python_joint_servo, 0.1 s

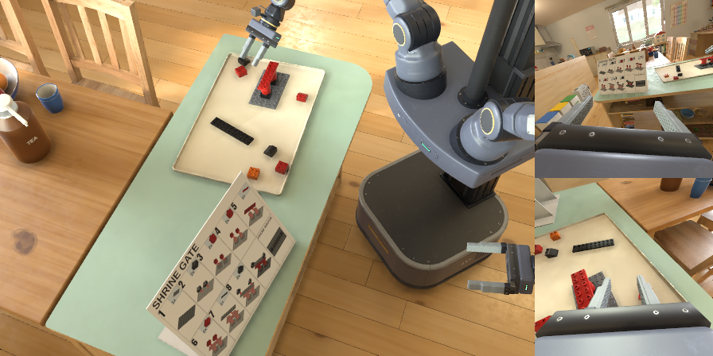R joints 93 51 59 92 -5 27 99, 473 -520 823, 74 25 -62, 32 -95 -1, 46. L joints 70 25 1 95 66 89 22, 385 479 986, 78 -61 -16, -62 -71 -33, 110. Torso joints 459. Base. Camera 979 804 2220, -20 -52 -83, -89 46 -7
right.servo_j([1.630, 0.884, 1.038, 1.607, -0.081, 0.463, 1.720])
right.gripper.move(0.046)
left.servo_j([1.216, 0.431, 0.025, 1.656, 1.143, 1.558, 0.385])
left.gripper.move(0.110)
torso.move(0.459)
base.move(0.000, 0.000, 0.000)

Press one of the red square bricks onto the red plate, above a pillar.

right.servo_j([1.583, 0.868, 0.971, 1.599, -0.049, 0.334, 1.796])
